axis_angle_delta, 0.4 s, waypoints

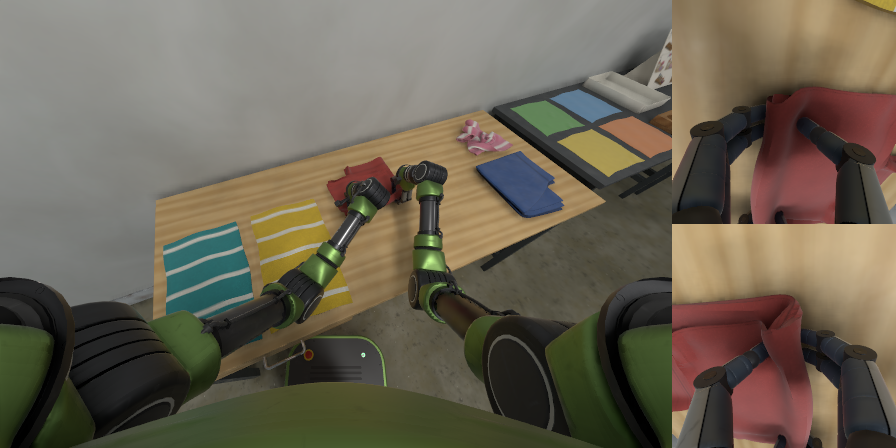R 696 -249 820, 14 6 -99, -91 -38 -16, 27, tips 0 -21 144, 12 23 145, -12 23 145. L 619 -64 821, 14 6 -99, 89 43 16, 29, tips 0 23 144, 12 -24 146, -12 -24 146. Base. Head 0 57. Camera 103 -2 1530, 54 0 -84, 0 -100 0

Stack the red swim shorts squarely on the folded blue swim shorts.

right position: 0.5 0.2 -0.1; rotation: 0.35 -0.94 0.00 1.6; gripper: 4.1; thumb: 0.0 -0.9 0.2; index: 0.0 0.5 0.1; middle: 0.0 0.5 0.1
left position: 0.6 0.2 -0.1; rotation: 0.35 -0.94 0.00 1.6; gripper: 4.1; thumb: 0.0 0.7 0.1; index: 0.0 -0.4 0.1; middle: 0.0 -0.3 0.1
base: 0.0 0.0 0.0
